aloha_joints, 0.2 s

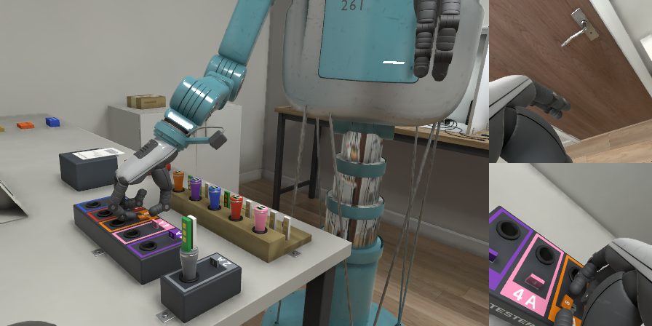R joints 12 19 -19 90 -10 -69 58, 479 -304 38, 0 0 -100, 82 -57 0, 11, tips 17 28 107, 18 65 108, 6 44 74. L joints 72 31 -72 121 39 -98 77, 464 92 310, 0 0 -100, -100 0 0, 96, tips 15 12 123, 21 -106 124, 4 -106 125. Torso joints 360. Base. Camera 947 70 313, -89 -36 -28, -39 92 4
[1.257, 0.547, -1.250, 2.108, 0.674, -1.718, 1.338, 1.00, 0.015, 0.012, 0.123, 0.021, -0.106, 0.124, 0.004, -0.106, 0.125, 0.216, 0.332, -0.325, 1.564, -0.182, -1.202, 1.005, 0.12, 0.017, 0.028, 0.107, 0.018, 0.065, 0.108, 0.006, 0.044, 0.074, 0.360, 0.000, 0.000, 0.000]

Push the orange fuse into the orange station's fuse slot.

[1.257, 0.547, -1.250, 2.107, 0.674, -1.718, 1.338, 1.00, 0.015, 0.012, 0.123, 0.021, -0.106, 0.124, 0.004, -0.106, 0.125, 0.216, 0.330, -0.326, 1.553, -0.185, -1.192, 1.008, 0.12, 0.017, 0.027, 0.107, 0.018, 0.065, 0.108, 0.006, 0.044, 0.075, 0.360, 0.000, 0.000, 0.000]
